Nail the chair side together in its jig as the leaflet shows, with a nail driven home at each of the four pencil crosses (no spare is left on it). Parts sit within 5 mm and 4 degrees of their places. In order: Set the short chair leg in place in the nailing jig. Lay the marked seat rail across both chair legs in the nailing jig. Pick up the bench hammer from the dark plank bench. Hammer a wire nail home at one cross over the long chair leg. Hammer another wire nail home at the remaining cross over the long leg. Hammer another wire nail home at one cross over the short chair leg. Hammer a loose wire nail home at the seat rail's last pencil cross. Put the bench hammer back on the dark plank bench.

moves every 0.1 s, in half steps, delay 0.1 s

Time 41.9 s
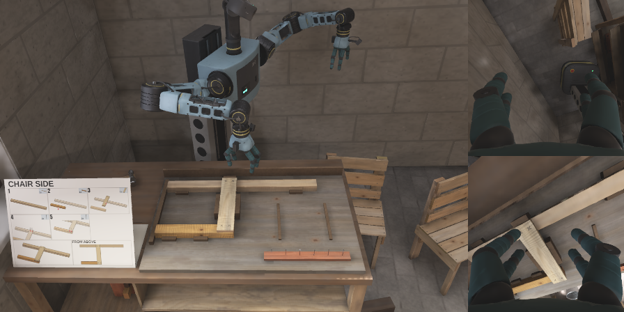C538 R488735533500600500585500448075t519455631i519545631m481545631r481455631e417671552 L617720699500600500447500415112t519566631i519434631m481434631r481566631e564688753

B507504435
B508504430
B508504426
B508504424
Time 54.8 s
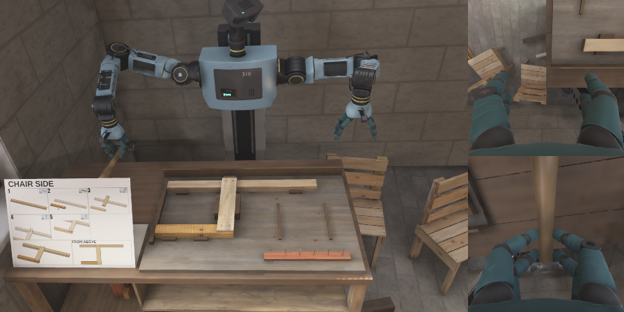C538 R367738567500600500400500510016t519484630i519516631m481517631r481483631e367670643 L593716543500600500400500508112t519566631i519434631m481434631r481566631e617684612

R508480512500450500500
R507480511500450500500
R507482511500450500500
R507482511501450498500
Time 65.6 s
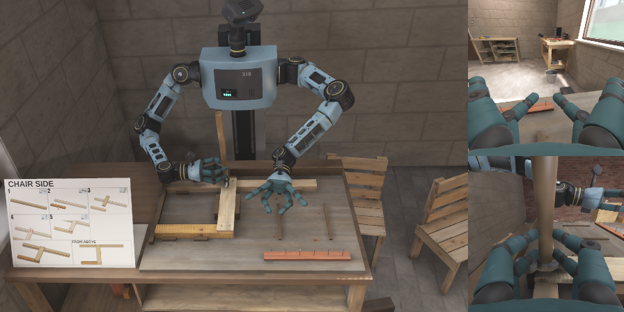C538 R472745537600499497497499400016t519483630i519516631m481517631r481483631e389739610 L514734471477511403403500524112t519591617i519409617m481480631r481519631e580689564

L492574464
L490582460
L490584460500502500500
L490576462
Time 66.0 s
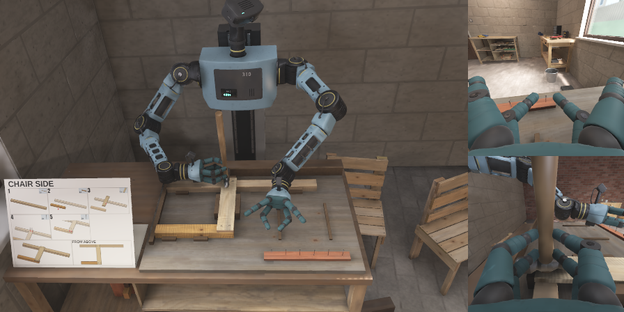C538 R472745537600499497497499400016t519483630i519516631m481517631r481483631e389739610 L512748464476510403403500524112t519591617i519409617m481480631r481519631e571699561

L492560472
L494540482
L498520493
hold
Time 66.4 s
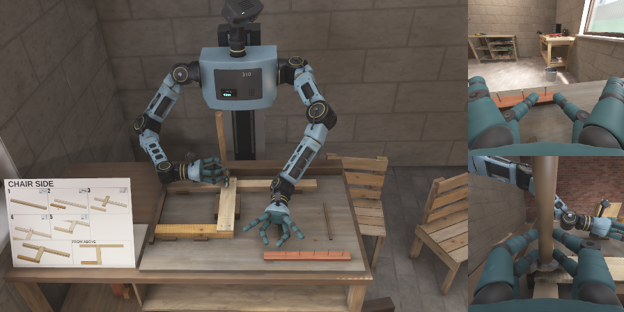C538 R472745537600499497497499400016t519483630i519516631m481517631r481483631e389739610 L511757459476510404403500525112t519591617i519409617m481480631r481519631e565706560

hold
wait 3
L500498500
hold
hold
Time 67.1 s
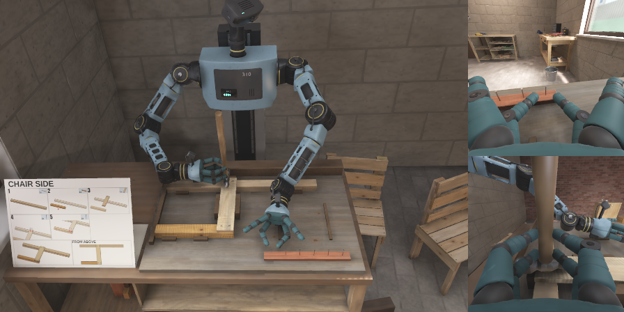C538 R472745537600499497497499400016t519483630i519516631m481517631r481483631e389739610 L511757459476510404403500524112t519591617i519409617m481480631r481519631e564706560

hold
R499494502 L501500498
R499482502 L500502494
R497456503 L497506485
R495430503 L495508478
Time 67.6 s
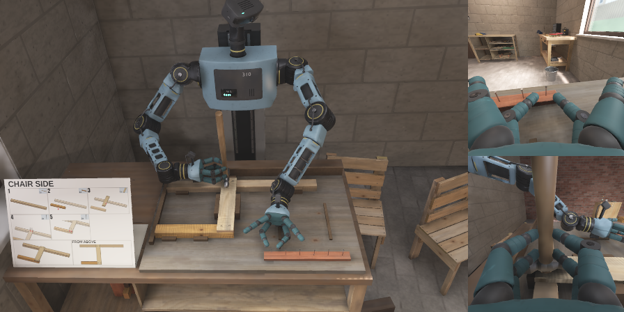C538 R471745537600499497497499400016t519483630i519516630m481517631r481483631e389738610 L511757459476511404403500525112t519591617i519409617m481480631r481519631e564707560

R492410503 L494508479
R489404504e475464489 L496506480
R489418504 L496504489
R492442503 L499500492
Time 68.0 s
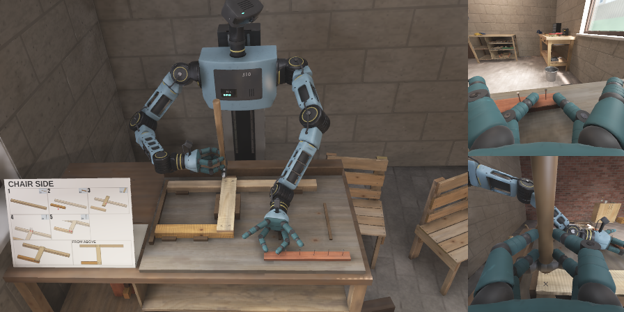C538 R470731537600500497497499400016t519483630i519516630m481517631r481483631e385734609 L510759454476511404403500525112t519591617i519409617m481480631r481519631e559710560

R496468502
hold
hold
hold
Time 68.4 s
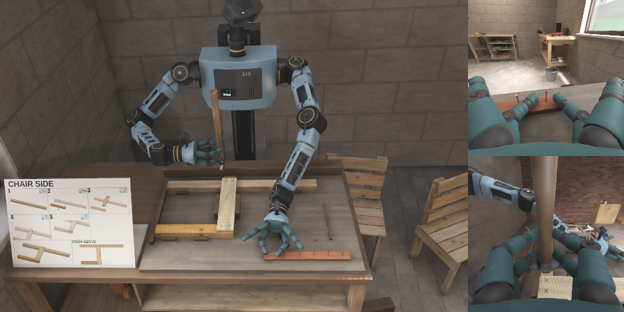C538 R469724537600500497497499400016t519483630i519516630m481517631r481483631e383731609 L509759453476511404403500524112t519591617i519409617m481480631r481519631e557711560

hold
hold
L502498504
L503498505
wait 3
